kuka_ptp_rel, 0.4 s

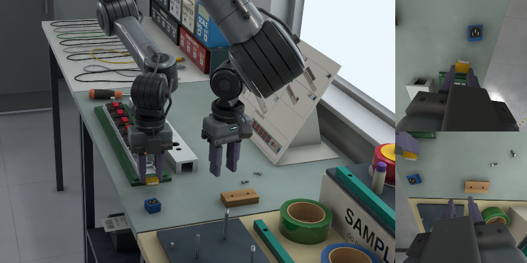R joints 27 54 -77 120 -66 -49 38, 218 -218 107, 1 1 -100, 98 22 1, 33. L joints 9 5 -85 87 -43 -78 32, 88 -101 38, 2 -4 -100, -100 9 -2, 29. Torso joints 638. Base. Camera -280 -1317 786, 33 83 -44, 94 -34 5

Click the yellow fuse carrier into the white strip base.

R: PTP_REL {A1 -13.18, A2 9.47, A3 3.55, A4 5.54, A5 37.92, A6 7.84, A7 -30.72}
R: GRIP(50.1)
L: PTP_REL {A1 24.48, A2 15.29, A3 -28.55, A4 17.32, A5 40.17, A6 21.42, A7 -10.96}
L: GRIP(0.0)
